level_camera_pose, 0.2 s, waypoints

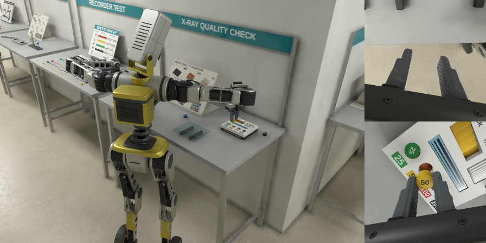R 315 896 1617, 0 100 0, 91 0 42, 22. L -435 869 1923, 0 100 0, 51 0 -86, 38. Base. Camera 984, 0 49 87, 100 0 0
R579724654500600500591500542022 L391717731500600500551500414038 B500500500

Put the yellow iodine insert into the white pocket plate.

R579724654501600500591499542013
